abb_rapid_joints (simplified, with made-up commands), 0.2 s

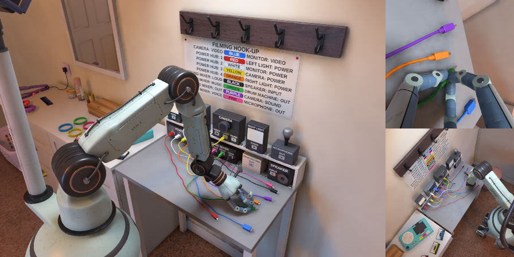R joints 14 56 113 60 -43 52, 471 -282 17, 27 -70 -66, -69 -62 38, 4, tips 0 -12 145, 4 2 142, -11 8 146. Torso joints 318. Base. Camera -289 -666 863, 65 56 -51, 64 -77 -4
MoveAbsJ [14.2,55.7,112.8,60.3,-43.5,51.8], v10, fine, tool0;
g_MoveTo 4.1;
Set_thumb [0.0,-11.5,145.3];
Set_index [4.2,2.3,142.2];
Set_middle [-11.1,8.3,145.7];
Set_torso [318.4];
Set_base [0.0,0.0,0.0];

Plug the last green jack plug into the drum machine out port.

MoveAbsJ [14.2,54.1,113.6,61.1,-43.1,50.8], v60, fine, tool0;
g_MoveTo 0.0;
Set_thumb [0.0,-5.3,142.1];
Set_index [2.2,1.3,141.2];
Set_middle [-3.1,0.3,140.7];
